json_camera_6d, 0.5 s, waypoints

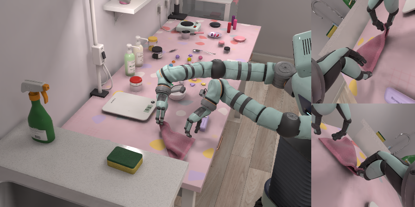R 22 76 1450, -8 96 28, -23 26 -94, 0, tips 14 33 104, 17 46 105, 3 43 104. L 147 116 1405, -8 86 50, 77 -27 58, 28, tips 13 -19 104, 18 -59 105, 4 -60 105. Camera 917, 1 -83 -56
{"right": {"position": [0.022, 0.076, 1.450], "rotation": [0.969, 0.142, -0.200, -0.232, 0.259, -0.938], "gripper": 0.000, "thumb": [0.014, 0.033, 0.104], "index": [0.017, 0.046, 0.105], "middle": [0.003, 0.043, 0.104]}, "left": {"position": [0.147, 0.116, 1.405], "rotation": [-0.635, -0.430, 0.641, 0.768, -0.266, 0.583], "gripper": 0.028, "thumb": [0.013, -0.019, 0.104], "index": [0.018, -0.059, 0.105], "middle": [0.004, -0.060, 0.105]}}

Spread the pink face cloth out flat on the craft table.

{"right": {"position": [0.022, 0.076, 1.450], "rotation": [0.969, 0.142, -0.200, -0.232, 0.259, -0.938], "gripper": 0.000, "thumb": [0.014, 0.046, 0.098], "index": [0.017, 0.037, 0.101], "middle": [0.004, 0.040, 0.102]}, "left": {"position": [0.146, 0.118, 1.408], "rotation": [-0.636, -0.435, 0.638, 0.767, -0.262, 0.586], "gripper": 0.028, "thumb": [0.012, -0.018, 0.104], "index": [0.018, -0.059, 0.105], "middle": [0.004, -0.059, 0.105]}}
